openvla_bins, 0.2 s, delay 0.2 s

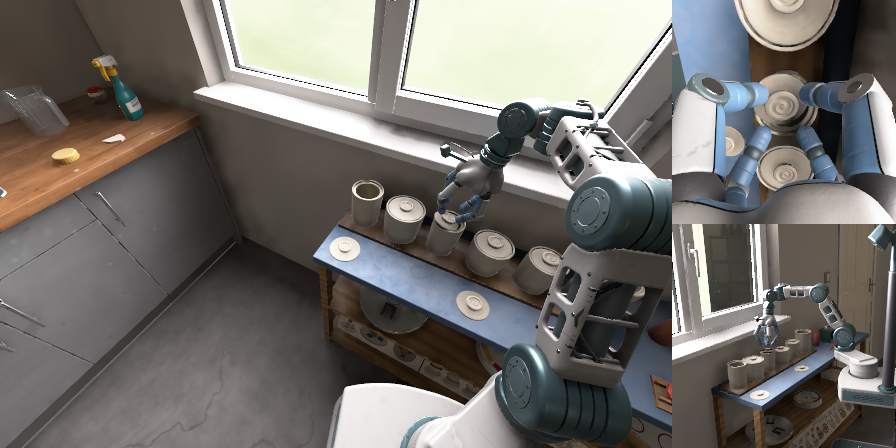R 314 -43 723, -18 61 77, 95 -10 30, 48, tips 0 -34 157, 34 0 157, 0 33 157, -33 0 157. Base. Camera 1443, 0 -68 -74

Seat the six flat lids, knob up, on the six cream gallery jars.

128 128 128 128 128 128 76 128 128 128 128 128 128 128 128 128 128 128 128 128 128 128
